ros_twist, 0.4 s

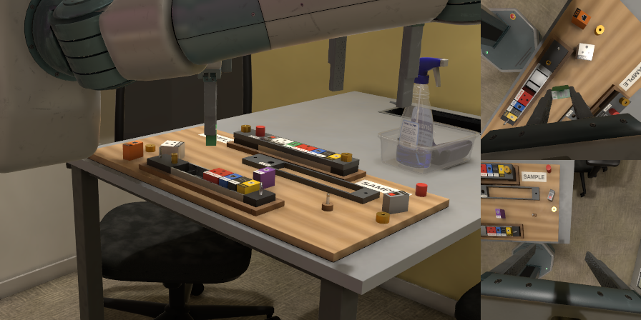R 483 -309 289, 0 0 -100, 0 -100 0, 128. L 518 163 122, 1 0 -100, 61 79 1, 44. Camera -299 -988 497, 59 75 -30, 79 -61 2

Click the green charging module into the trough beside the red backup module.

right_twist: {linear: {x: 0.000, y: -0.002, z: -0.001}, angular: {x: 0.00, y: 0.00, z: 0.00}}
right_gripper: {position: 0.128}
left_twist: {linear: {x: -0.108, y: -0.132, z: -0.039}, angular: {x: 0.01, y: 0.01, z: -1.40}}
left_gripper: {position: 0.034}
